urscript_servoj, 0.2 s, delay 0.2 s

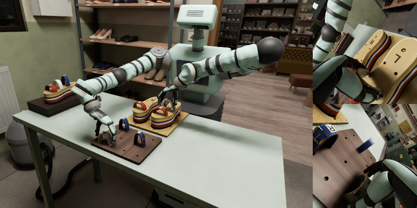R joints 79 34 -36 45 121 -98 -45, 667 -151 41, 10 1 -100, -1 100 0, 72, tips 12 -3 104, 17 81 105, 3 82 105. L joints 119 53 -98 129 93 -35 24, 370 -24 102, 10 -1 -99, 0 100 -1, 52, tips 13 -8 105, 18 -73 105, 3 -73 105. Torso joints 172. Base. Camera 1148 336 473, -81 -44 -40, -49 87 3
servoj([1.3863, 0.5953, -0.6332, 0.7809, 2.1112, -1.7087, -0.7884]) # right
rq_move(27) # right
set_thumb([0.012, -0.003, 0.104]) # right
set_index([0.017, 0.081, 0.105]) # right
set_middle([0.003, 0.082, 0.105]) # right
servoj([2.0782, 0.9178, -1.7146, 2.2464, 1.6220, -0.6076, 0.4162]) # left
rq_move(90) # left
set_thumb([0.013, -0.008, 0.105]) # left
set_index([0.018, -0.073, 0.105]) # left
set_middle([0.003, -0.073, 0.105]) # left
set_torso([0.172])
set_base([0.000, 0.000, 0.0000])

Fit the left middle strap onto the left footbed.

servoj([1.3694, 0.5834, -0.6313, 0.7685, 2.0944, -1.6884, -0.8159]) # right
rq_move(26) # right
set_index([0.018, 0.082, 0.105]) # right
servoj([2.0378, 0.9143, -1.7186, 2.2224, 1.6495, -0.5820, 0.3415]) # left
rq_move(136) # left
set_thumb([0.015, -0.036, 0.099]) # left
set_index([0.017, -0.053, 0.103]) # left
set_middle([0.003, -0.063, 0.104]) # left
set_base([0.000, 0.000, -0.0003])
